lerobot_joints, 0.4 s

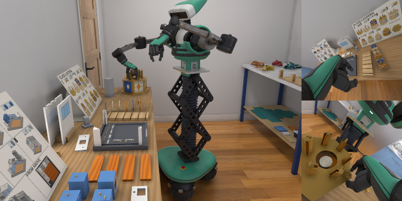R joints 85 15 -94 63 120 -98 -118, 435 -31 133, 0 1 -100, -97 24 0, 16, tips 15 25 125, 15 69 125, 6 43 74, -10 40 66, -22 39 59. L joints 116 100 -92 117 81 -79 25, 398 447 334, -2 0 -100, -99 -15 2, 15, tips 15 -26 124, 15 -68 125, 7 -43 74, -10 -40 66, -21 -39 60. Torso joints 370. Base. Camera 822 1744 513, -27 -92 -30, -96 29 -2
{"right_j1.pos": 84.5, "right_j2.pos": 15.0, "right_j3.pos": -94.4, "right_j4.pos": 63.5, "right_j5.pos": 119.8, "right_j6.pos": -98.4, "right_j7.pos": -117.7, "right_grip.pos": 17, "right_thumb_x.pos": 14.8, "right_thumb_y.pos": 24.6, "right_thumb_z.pos": 124.5, "right_index_x.pos": 14.9, "right_index_y.pos": 68.7, "right_index_z.pos": 125.4, "right_middle_x.pos": 6.3, "right_middle_y.pos": 43.2, "right_middle_z.pos": 74.4, "right_ring_x.pos": -9.6, "right_ring_y.pos": 40.4, "right_ring_z.pos": 66.2, "right_little_x.pos": -21.6, "right_little_y.pos": 38.6, "right_little_z.pos": 59.5, "left_j1.pos": 116.5, "left_j2.pos": 99.8, "left_j3.pos": -92.3, "left_j4.pos": 116.7, "left_j5.pos": 81.0, "left_j6.pos": -79.3, "left_j7.pos": 25.1, "left_grip.pos": 15, "left_thumb_x.pos": 14.9, "left_thumb_y.pos": -26.0, "left_thumb_z.pos": 124.0, "left_index_x.pos": 15.1, "left_index_y.pos": -68.2, "left_index_z.pos": 125.3, "left_middle_x.pos": 6.6, "left_middle_y.pos": -43.3, "left_middle_z.pos": 74.1, "left_ring_x.pos": -9.6, "left_ring_y.pos": -40.1, "left_ring_z.pos": 65.8, "left_little_x.pos": -21.5, "left_little_y.pos": -39.3, "left_little_z.pos": 59.7, "t1.pos": 370.4, "forward.pos": 0.0, "left.pos": 0.0, "turn_left.pos": 0.0}

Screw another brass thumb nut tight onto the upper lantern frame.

{"right_j1.pos": 85.7, "right_j2.pos": 9.1, "right_j3.pos": -97.5, "right_j4.pos": 58.7, "right_j5.pos": 116.5, "right_j6.pos": -105.3, "right_j7.pos": -132.6, "right_grip.pos": 17, "right_thumb_x.pos": 14.7, "right_thumb_y.pos": 24.1, "right_thumb_z.pos": 124.7, "right_index_x.pos": 14.6, "right_index_y.pos": 69.5, "right_index_z.pos": 125.5, "right_middle_x.pos": 6.2, "right_middle_y.pos": 43.3, "right_middle_z.pos": 74.6, "right_ring_x.pos": -9.6, "right_ring_y.pos": 40.6, "right_ring_z.pos": 66.3, "right_little_x.pos": -21.3, "right_little_y.pos": 39.3, "right_little_z.pos": 58.9, "left_j1.pos": 116.6, "left_j2.pos": 99.8, "left_j3.pos": -92.2, "left_j4.pos": 116.6, "left_j5.pos": 81.1, "left_j6.pos": -79.5, "left_j7.pos": 25.0, "left_grip.pos": 16, "left_thumb_x.pos": 15.1, "left_thumb_y.pos": -26.9, "left_thumb_z.pos": 124.0, "left_index_x.pos": 14.9, "left_index_y.pos": -67.8, "left_index_z.pos": 125.3, "left_middle_x.pos": 6.5, "left_middle_y.pos": -43.4, "left_middle_z.pos": 74.3, "left_ring_x.pos": -9.6, "left_ring_y.pos": -39.3, "left_ring_z.pos": 65.0, "left_little_x.pos": -21.7, "left_little_y.pos": -39.4, "left_little_z.pos": 59.3, "t1.pos": 369.3, "forward.pos": -0.1, "left.pos": -0.2, "turn_left.pos": 0.0}
